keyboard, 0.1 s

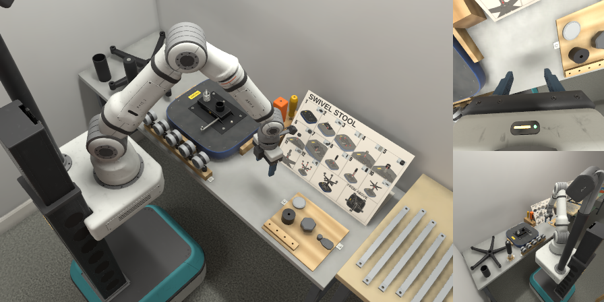R 135 1145 838, -1 100 1, 50 1 -87, 66. Base. Camera 1965, 0 79 62, 100 0 0

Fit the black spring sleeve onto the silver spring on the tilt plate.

> d14 f6 s24 e1
